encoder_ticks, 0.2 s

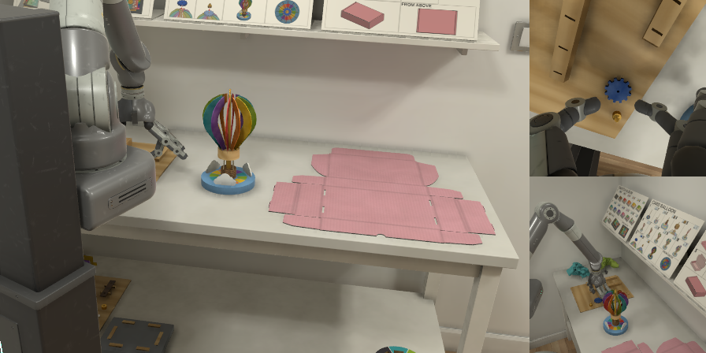R joints -46 37 -15 115 7 36 55, 471 259 60, 0 -1 -100, 70 -71 1, 54, tips 0 -40 163, 30 125 157, 0 38 166, -30 125 157. Torso joints 780. Base. Camera -609 -752 666, 80 45 -41, 51 -86 5
1530,2464,1874,3352,2130,2460,2675,54,0,-40,163,30,125,157,0,38,166,-30,125,157,780,0,0,2048

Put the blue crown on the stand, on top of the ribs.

1537,2473,1880,3350,2141,2447,2672,55,0,-41,164,30,124,157,0,38,165,-30,125,157,780,0,0,2048
